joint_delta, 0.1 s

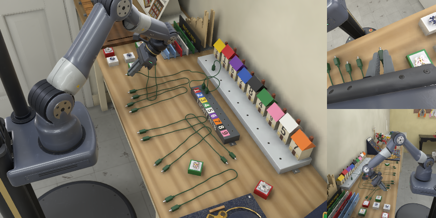R joints -27 57 71 22 90 26, 387 264 900, -67 7 -73, 10 99 1, 11. Torso joints 511. Base. Camera 117 -913 1848, 24 68 -70, 94 -33 0

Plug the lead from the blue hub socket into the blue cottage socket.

R523459488455482490489 B500500500
